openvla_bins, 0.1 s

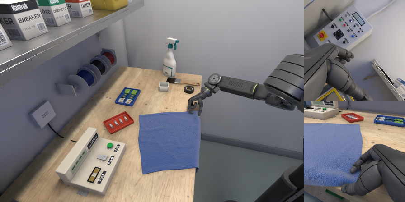R 222 63 848, -11 99 2, -98 -11 17, 19, tips 13 11 105, 14 48 102, 5 36 56, -8 34 51, -17 33 46. L 64 280 -37, -56 -64 53, 82 -32 47, 81, tips 13 10 103, 18 -89 104, 3 -89 105, -11 -90 102, -24 -88 86. Camera 1501, -2 -77 -63

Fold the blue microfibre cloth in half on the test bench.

128 127 127 128 128 128 12 128 128 128 128 128 128 128 128 128 128 128 127 128 128 127 128 128 128 128 128 128 255 128 128 128 128 128 128 128 128 128 128 128 128 128 128 128
